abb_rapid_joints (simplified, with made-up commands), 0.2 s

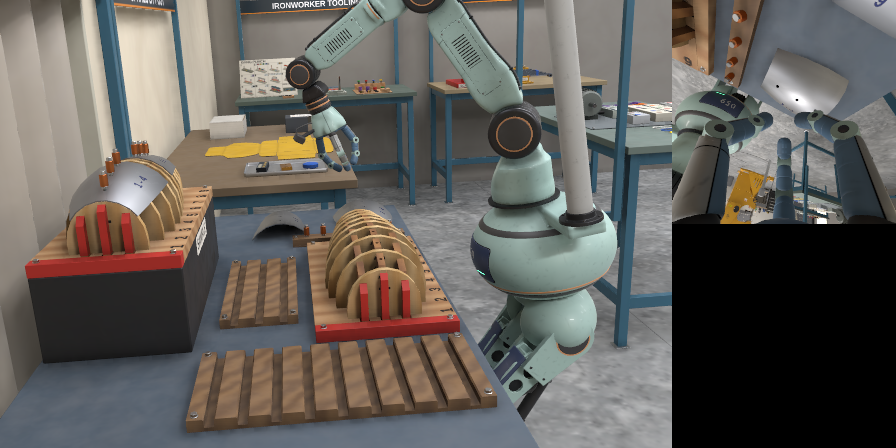R joints 20 18 100 -4 74 72, 352 -162 168, -37 0 -93, -1 -100 0, 29, tips 0 -23 146, 19 11 147, -20 12 146. Torso joints 262. Base. Camera 500 1571 517, -6 -96 -28, -100 8 -5
MoveAbsJ [20.0,18.2,99.9,-4.5,74.3,72.1], v10, fine, tool0;
g_MoveTo 29.4;
Set_thumb [0.0,-23.1,146.2];
Set_index [19.3,11.2,146.5];
Set_middle [-19.5,11.8,146.1];
Set_torso [262.2];
Set_base [0.0,0.0,0.0];

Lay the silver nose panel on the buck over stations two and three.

MoveAbsJ [19.9,18.1,100.1,-4.5,74.2,72.3], v150, fine, tool0;
g_MoveTo 29.8;
Set_thumb [0.0,-23.2,146.2];
Set_index [19.3,11.6,146.6];
Set_middle [-19.0,11.3,146.2];
Set_base [-0.7,-27.2,0.0];
